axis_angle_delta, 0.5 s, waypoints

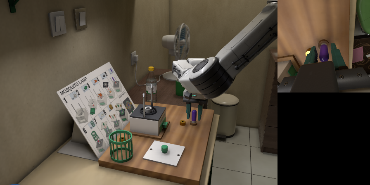R 562 -247 828, 0 0 -100, -91 40 0, 37. Base. Camera 857 765 1359, -5 -93 -37, -100 6 -3

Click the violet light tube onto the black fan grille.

position: 0.0 0.0 0.0; rotation: 0.32 0.80 0.51 0.5; gripper: 1.0
base: 0.0 0.0 0.0
